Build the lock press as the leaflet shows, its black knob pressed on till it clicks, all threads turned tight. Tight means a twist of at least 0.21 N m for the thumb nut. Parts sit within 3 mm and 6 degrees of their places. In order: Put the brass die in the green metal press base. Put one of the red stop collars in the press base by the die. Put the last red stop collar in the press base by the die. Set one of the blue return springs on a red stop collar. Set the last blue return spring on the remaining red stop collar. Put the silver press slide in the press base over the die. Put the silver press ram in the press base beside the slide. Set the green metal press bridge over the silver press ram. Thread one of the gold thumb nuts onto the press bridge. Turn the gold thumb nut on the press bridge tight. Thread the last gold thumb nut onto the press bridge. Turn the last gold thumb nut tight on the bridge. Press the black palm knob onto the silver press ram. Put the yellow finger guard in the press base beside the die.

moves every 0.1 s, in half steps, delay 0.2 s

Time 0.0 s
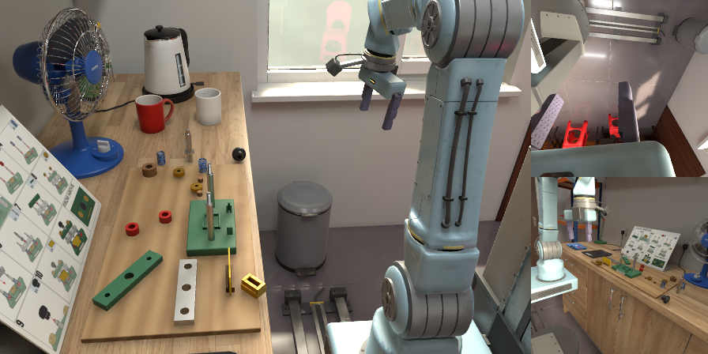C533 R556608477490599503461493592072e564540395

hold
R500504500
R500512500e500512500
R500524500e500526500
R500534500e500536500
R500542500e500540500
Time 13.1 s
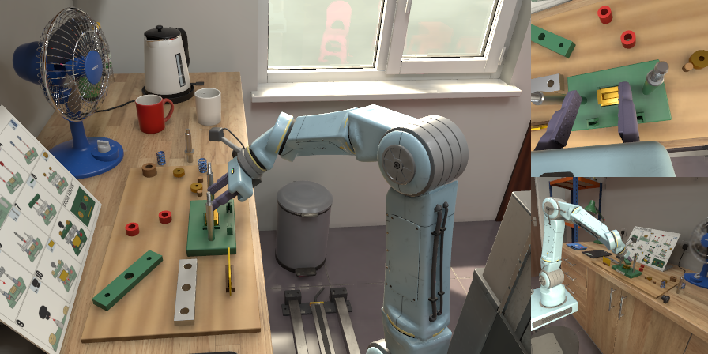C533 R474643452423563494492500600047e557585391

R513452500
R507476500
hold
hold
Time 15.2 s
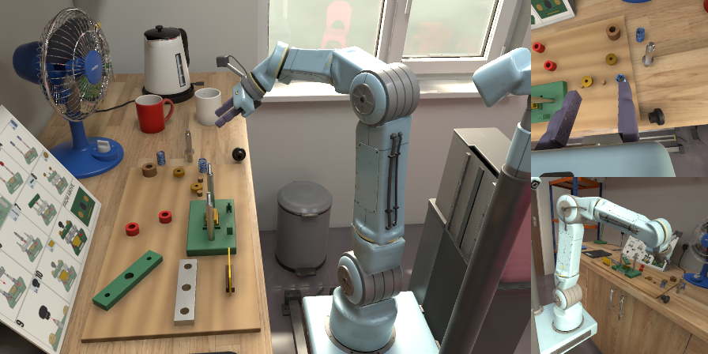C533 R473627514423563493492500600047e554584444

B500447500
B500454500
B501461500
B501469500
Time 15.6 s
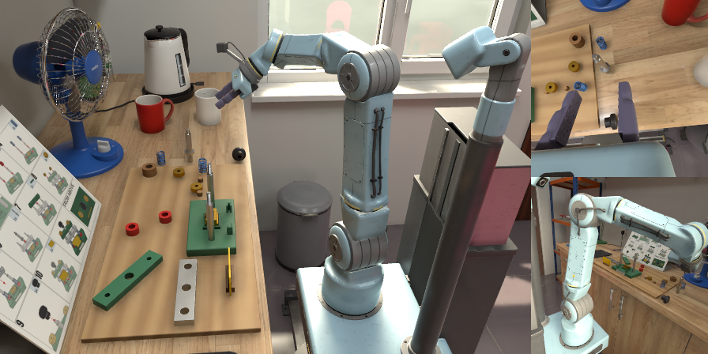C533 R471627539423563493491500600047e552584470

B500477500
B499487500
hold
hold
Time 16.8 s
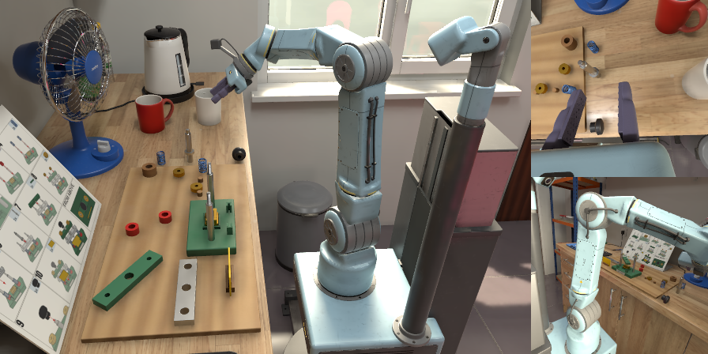C533 R466628541424564487484500599041e552584483

R459524396500476497500
R462524399502476499500
R462524399500476497500
R460524400500476497500
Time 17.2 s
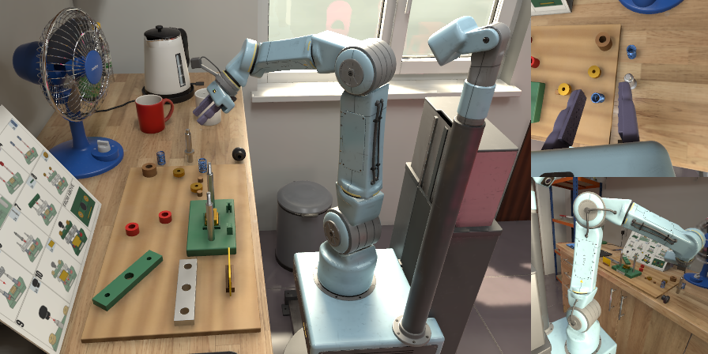C533 R457634519429565475467500594041e552584478

R459524398500476497500
R459524398502476499500
R460524400502476499500
R462524399499476498500
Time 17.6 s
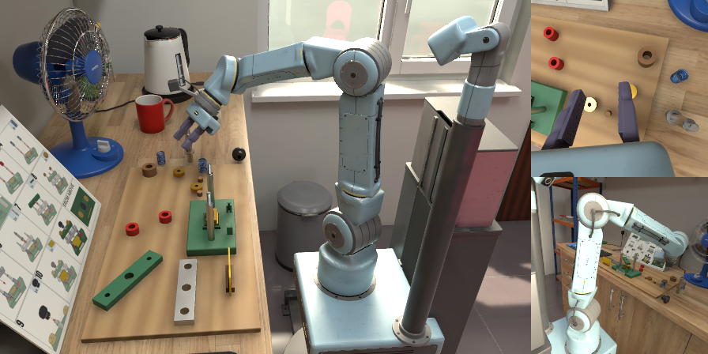C533 R448639496436567463450500586041e551584477

R462524399500476497500
R461522402502476499500
R460524400502476499500
R460524400502476499500e446512531
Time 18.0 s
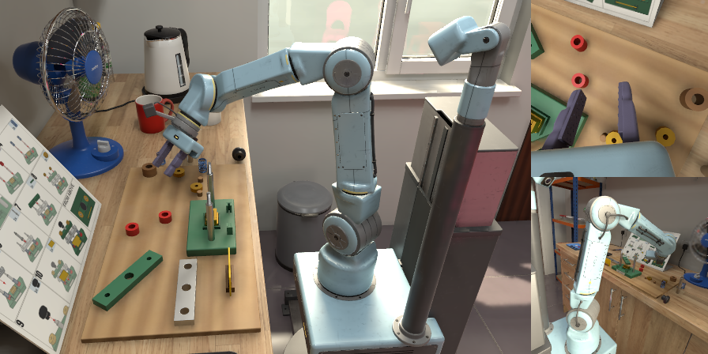C533 R439644474445568452435500576041e545585481

R464524405502478499500e442516529
R472528429500484500500
R482530449500488500500
R491520474
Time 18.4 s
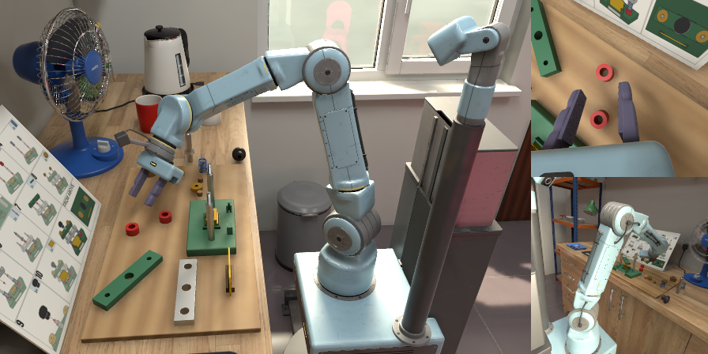C533 R431650453454569444423500564041e533587487

R496508491
hold
hold
hold
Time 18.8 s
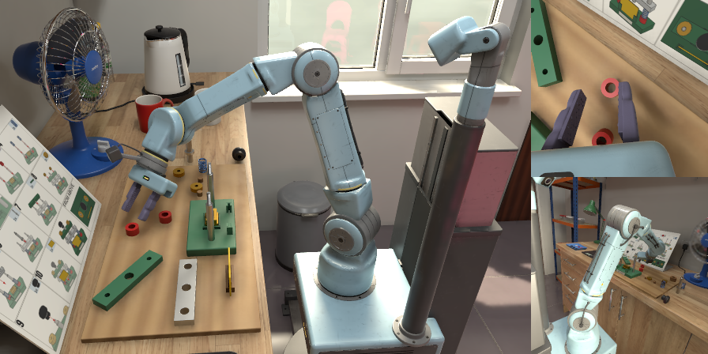C533 R429654448456569443421500561041e527589488

R496516498
R492532493
R493536490
R497532490
R498524491
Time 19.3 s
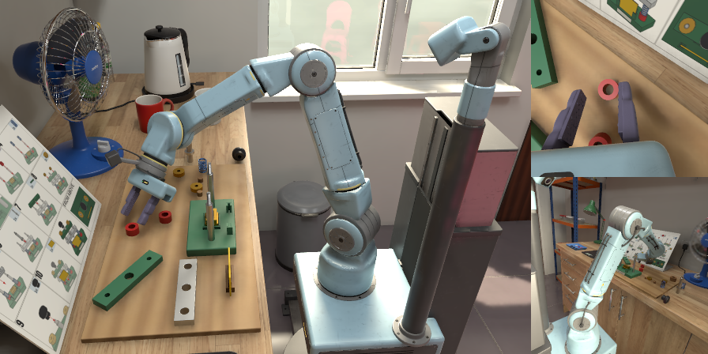C533 R428657447456569443421500561041e524590489

R500516493
R502508496
R502502499
hold
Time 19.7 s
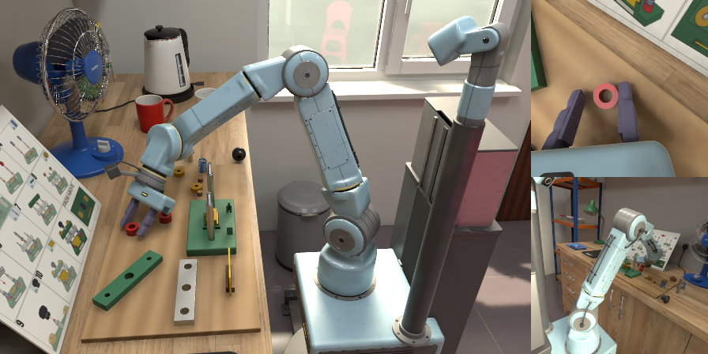C533 R427663445456569443421500561041e521591490

hold
R500500500500500500480
hold
hold
hold
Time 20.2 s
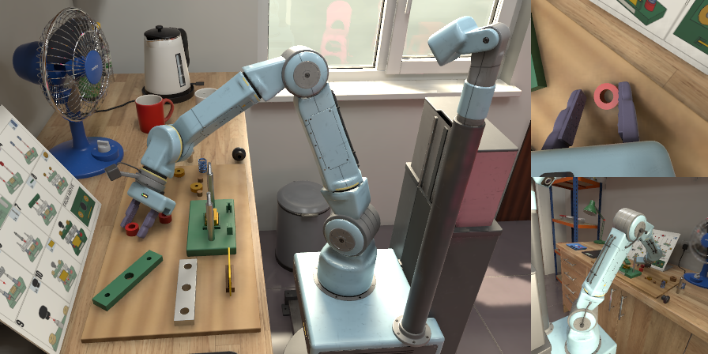C533 R428663445456569443421500561040e521591490

hold
hold
hold
R500500500500500500490
hold
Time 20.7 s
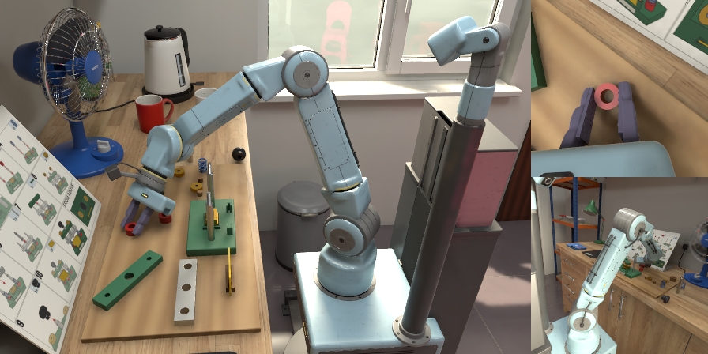C533 R428663445456569443421500561027e521591490

hold
hold
hold
R513474498
R530446493500498500500
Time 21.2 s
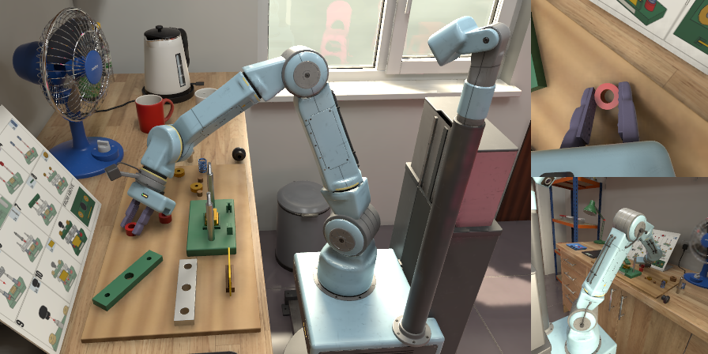C533 R428663445456569443421500561026e521591490

R548434487
R558436484
R567434482500498500500
R567434482
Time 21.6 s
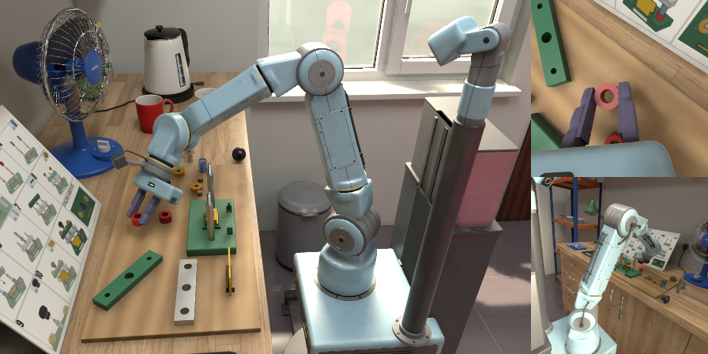C533 R434654443457569443420500560026e531588485

R565434484
R567434482500498500500
R567434482
R567436482e573506440
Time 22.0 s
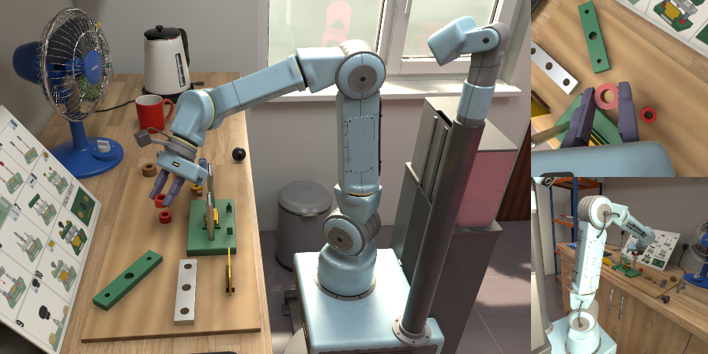C533 R446641440457569442420500560026e550584473

R571444482500498500500e571510442
R571460482e567514452
R552496486499498498500e547512470
R530528493
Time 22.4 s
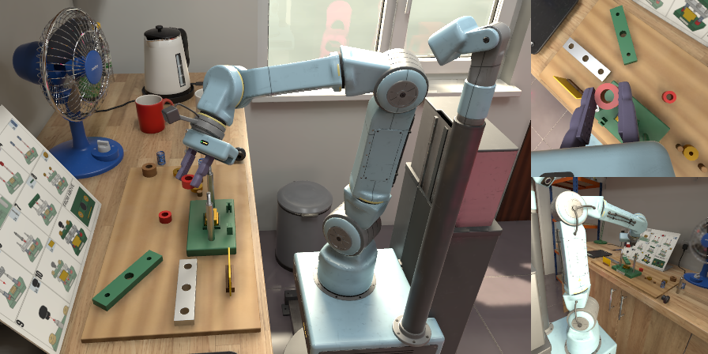C533 R464625436457569442419499559026e567585460

R510530497
R506512498
hold
R500500500
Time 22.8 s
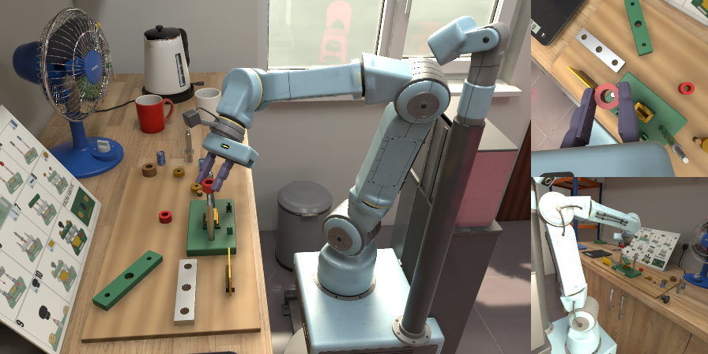C533 R472627434458569441419500558026e574587456

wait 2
R497502502
R492504503
R494508502
R498516501
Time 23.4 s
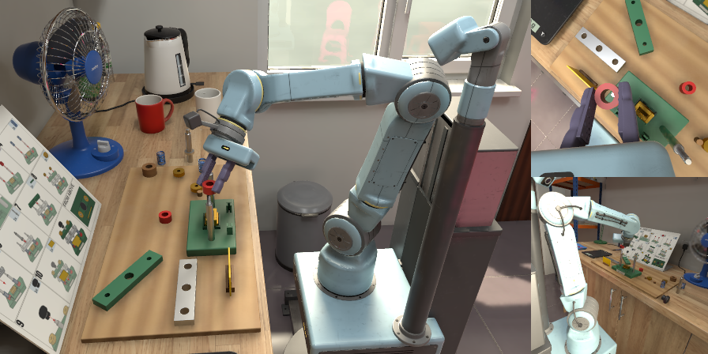C533 R472628434458569441419500558026e574587456

R500534500
R500550500
R500568500
R500582500
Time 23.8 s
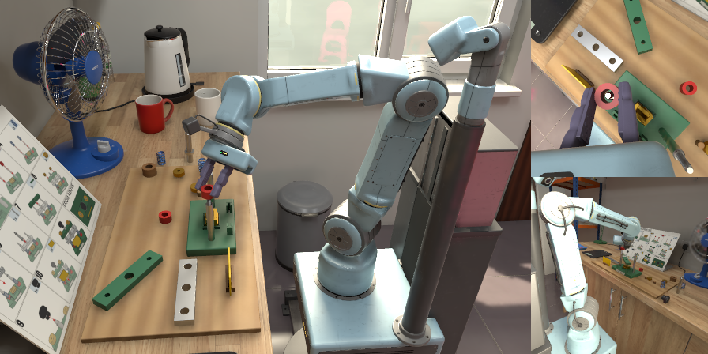C533 R471632434458569441419500558026e573587457

R498592501
R501588502
R501560502
R501528502
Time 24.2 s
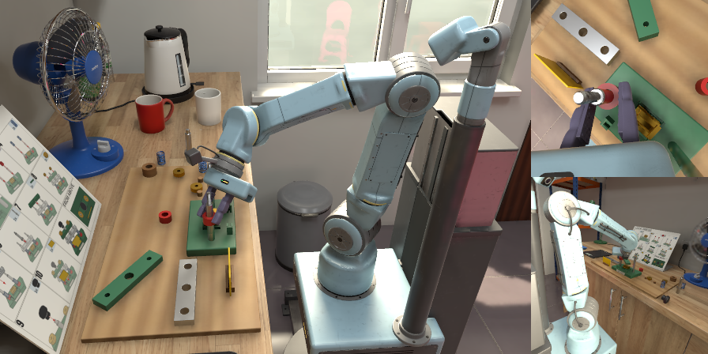C533 R471649434458569441418500558026e569586460

hold
hold
hold
R498500501500500500510
